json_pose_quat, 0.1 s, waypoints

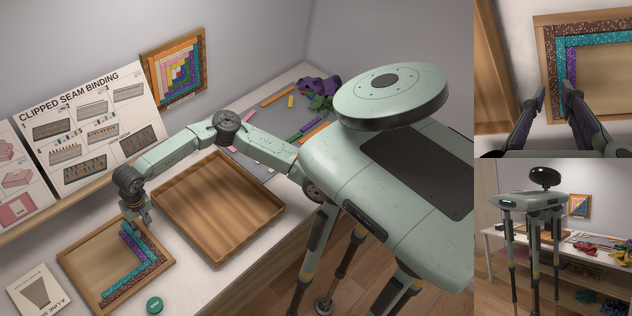R 518 515 95, 2 0 -100, -1 100 0, 29. Base. Camera -213 710 1203, 52 -42 -74, -61 -79 2
{"arm": {"position": [0.518, 0.515, 0.095], "rotation": [0.009, -0.003, 1.000, 0.001], "gripper": 0.029}, "base": [0.000, 0.000, 0.000]}

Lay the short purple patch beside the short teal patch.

{"arm": {"position": [0.528, 0.417, 0.111], "rotation": [0.006, 0.078, 0.997, 0.001]}}
